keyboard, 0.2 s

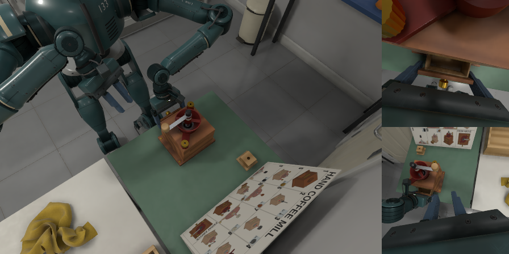R -169 575 390, 47 84 -26, -48 0 -88, 30. L -40 818 490, 21 94 -27, -79 0 -61, 106. Base. Camera 849, 4 87 48, 100 -4 0

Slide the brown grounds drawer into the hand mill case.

L> s1 z4
